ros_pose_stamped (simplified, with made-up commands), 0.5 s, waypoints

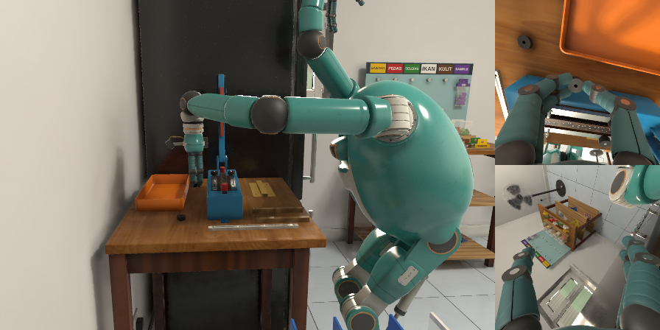R 119 -243 624, -49 -50 -71, 70 26 -66, 126, tips 0 -75 146, 12 74 147, -12 74 147. L 617 149 84, -1 1 -100, 31 -95 -1, 14, tips 0 16 145, 12 -16 146, -12 -15 146. Base. Camera 386 1253 381, 6 -97 -21, -100 -7 1
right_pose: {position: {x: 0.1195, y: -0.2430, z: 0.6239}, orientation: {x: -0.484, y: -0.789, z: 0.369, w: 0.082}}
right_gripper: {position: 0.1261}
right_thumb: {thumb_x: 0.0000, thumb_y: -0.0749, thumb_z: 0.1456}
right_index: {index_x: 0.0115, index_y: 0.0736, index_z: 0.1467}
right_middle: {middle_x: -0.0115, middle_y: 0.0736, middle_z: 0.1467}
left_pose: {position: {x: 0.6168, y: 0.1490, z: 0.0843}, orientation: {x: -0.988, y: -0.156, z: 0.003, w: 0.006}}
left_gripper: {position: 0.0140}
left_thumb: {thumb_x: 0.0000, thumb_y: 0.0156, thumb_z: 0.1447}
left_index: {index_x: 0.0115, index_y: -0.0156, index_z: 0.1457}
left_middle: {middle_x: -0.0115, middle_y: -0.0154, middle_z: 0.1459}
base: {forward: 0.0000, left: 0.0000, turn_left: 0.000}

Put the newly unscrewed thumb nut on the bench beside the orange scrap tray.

right_pose: {position: {x: 0.1194, y: -0.2428, z: 0.6241}, orientation: {x: -0.484, y: -0.789, z: 0.369, w: 0.082}}
left_pose: {position: {x: 0.6165, y: 0.1491, z: 0.0186}, orientation: {x: -0.990, y: -0.143, z: 0.002, w: 0.003}}
left_gripper: {position: 0.0001}
left_thumb: {thumb_x: 0.0000, thumb_y: 0.0136, thumb_z: 0.1437}
left_index: {index_x: 0.0115, index_y: -0.0146, index_z: 0.1452}
left_middle: {middle_x: -0.0115, middle_y: -0.0139, middle_z: 0.1454}
